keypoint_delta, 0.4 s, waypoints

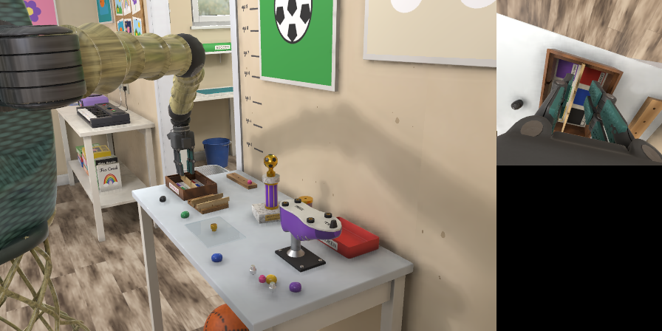R -262 513 1652, 2 100 -2, 88 0 48, 30. Base. Camera 1344, -1 29 96, 100 3 0

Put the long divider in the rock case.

R498496504499501503499501503 B500500500
